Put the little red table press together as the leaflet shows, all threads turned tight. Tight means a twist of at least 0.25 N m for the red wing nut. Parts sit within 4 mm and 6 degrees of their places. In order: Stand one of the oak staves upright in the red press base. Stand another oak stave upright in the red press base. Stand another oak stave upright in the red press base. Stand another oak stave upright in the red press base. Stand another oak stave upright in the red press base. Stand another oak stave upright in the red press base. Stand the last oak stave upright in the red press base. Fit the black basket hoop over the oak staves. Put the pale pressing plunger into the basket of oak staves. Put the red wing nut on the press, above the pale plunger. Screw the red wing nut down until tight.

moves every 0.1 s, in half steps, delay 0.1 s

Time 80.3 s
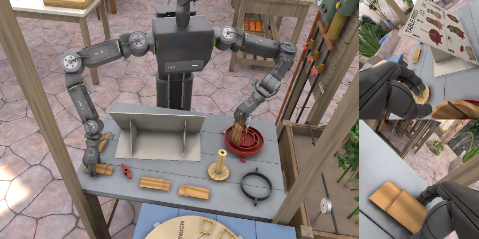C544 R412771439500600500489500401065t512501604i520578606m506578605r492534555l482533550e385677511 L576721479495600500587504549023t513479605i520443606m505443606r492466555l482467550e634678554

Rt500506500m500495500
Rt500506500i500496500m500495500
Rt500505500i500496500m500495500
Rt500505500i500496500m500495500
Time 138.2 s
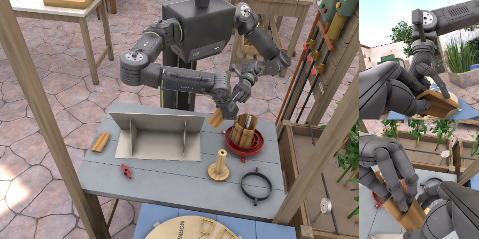C544 R550687452479580556582546465044t512509604i520565605m505567605r491536547l482535542e465635445 L555680458442565451498559581004t513472605i521456606m505455605r491466555l482467549e629689551

Lt502480492l501500498
Lr500500498l501500498
Lr500500498
Lr500500498l500500498
hold
Lr500500498l500500498
Rt501510499i500495500m500495499
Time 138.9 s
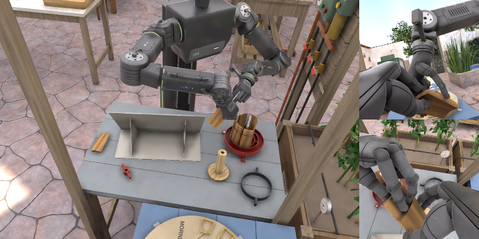C544 R550687452479580556582546465044t512509604i520565605m505567605r491536547l482535542e465635445 L555680458442565451498559581003t512471605i520457606m505456604r492466550l482467545e629689551

R499498502t499500500i500499500m500499500
Rt500499500i500501500m500501500 Li497509496m500505498r500499498l500499499
Rt500499500i500501500m500501500
R502486494t500498500i500502500m500502500
R508466481t500498500i500502500m500503500
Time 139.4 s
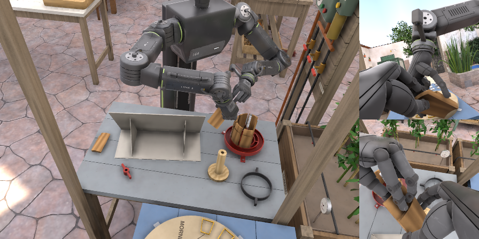C544 R550687452479580556582546465049t512507604i520567605m505569605r491536547l482535542e465635445 L555680458442565451498559581003t512471605i520457606m505455605r492465548l482466544e629689551

R514448467t500493500i500511500m500508500r500499503l500499503
R517438460t500492500i500515499m500510500e525470497 Lt506480492i499507497m499507496r500499499l500499499
R497460469497496495500t500494500i500510500r500499506l501498505e500478503 L512512502506496499500
R460504488490488487500i500503500r500499504l500500503e454500512 L531536497517488495500e509492508
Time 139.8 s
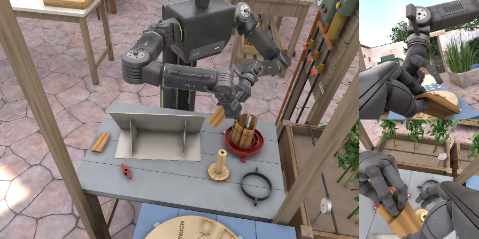C544 R552680447479580556582546465063t512501605i520577605m505576606r491535549l481534545e468632445 L555680458442565451498559581003t510471604i519458605m505454605r492465548l482466543e629689551

R425548506485482477500r500500503 L549558494528480494500e512490510
R404572517482480472500r500500502l500500501 L559570491535476492500
R397580519483480470500 L563574492538474492500
R398582520482478472500r500500502 L566572495538474492500
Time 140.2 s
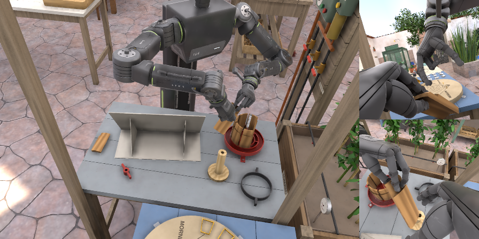C544 R543685446483585549589535469069t512498604i520581605m505580605r491534553l481534548e456635448 L562689457448573455492548587003t510472604i520458605m504455605r492464547l482465543e631688552

R400582522482478472500l501500501 L569572497536474491500
R400580522482478472500 L570570503535472492500t507480492m500506497r500499500
R400580522482478472500 L572568507535472492500
R400580522482478472500r500499500 L572566513535472492500
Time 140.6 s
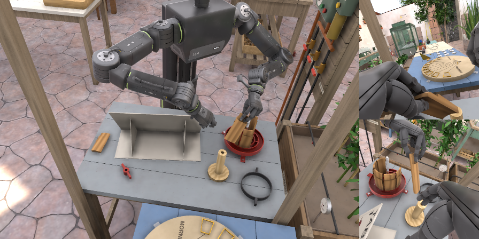C544 R526699448493592538596516478069t512498605i520580605m505580605r491534555l482534549e437642459 L573701456457583464480530593003t511472604i520458605m504455605r492464547l482465543e632687554

R416566517483482476500l500499501 L573562515536472491500
R449542512 L573560521536472491500e512486502
L574558524536470491500
L577556526535470492500
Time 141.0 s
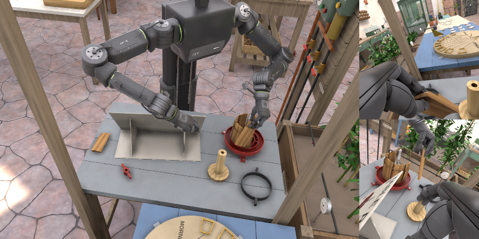C544 R512710450503595530599500488069t512498605i520580605m505580605r491533555l482533550e425644470 L585713459466591476465511593003t511472604i520458605m505455605r492464547l482465543e633686555

L576554531533470491500
L575550535533470491500
L574548539533470491500
R499498502 L572548541533470491500t507479492i497507497e514480499
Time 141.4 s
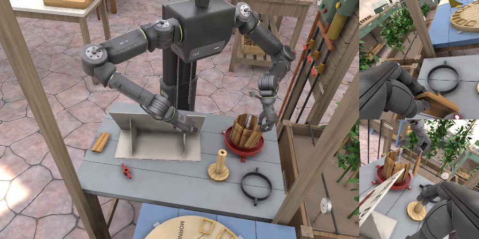C544 R512711450503596529599500488069t512498605i520580605m505580605r491533555l482533550e425645470 L598723464473596490450495586003t511472604i520458605m505455605r492464547l482465543e635684556

L560540534528476492500e516472493
L539524522
L518508510507494498500
L505500504503498500500
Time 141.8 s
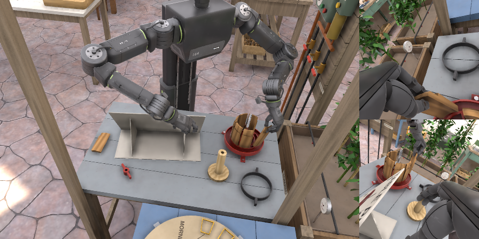C544 R511711450503596529599500488069t512498605i520580605m505580605r491533555l482533550e425645470 L609730470478597502438484576003t511472604i519458605m505455605r492464547l482465543e637681556

R499498504
hold
hold
hold
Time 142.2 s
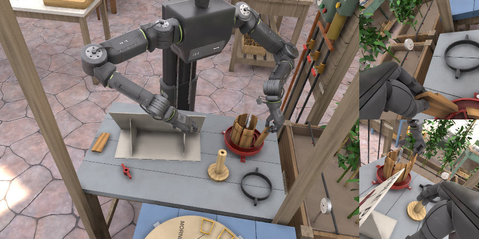C544 R511711450503596529599500488069t512498605i520580605m505580605r491533555l482533550e425645470 L609730470478597503437483576003t512472604i519458605m505455605r492464547l482465543e637681556

R502498504
hold
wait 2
L499500504503488500500e500494490
L496502505504478501500e500490482
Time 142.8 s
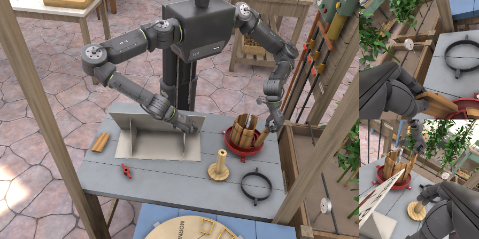C544 R512711451503596529599500488069t512498605i520580605m505580605r491533555l482533550e425645470 L609730470478597503437483576003t512472604i519458605m505455605r492464547l482465543e637681556

L494504508504474501500e501488480
L492504509504478501500e501490483
L490506512503486500500e503490490
L490506515e504490495
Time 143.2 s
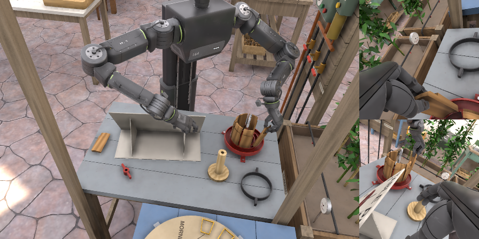C544 R512711450503596529599500488069t512498605i520580605m505580605r491533555l482533550e425645470 L608731471477597503427481566003t512472604i519458605m505455605r492464547l482465543e637679554

L489506517e504490498
L489506517t508479492m500505498e506490499
L491506514e505488497
L495506509e505488497
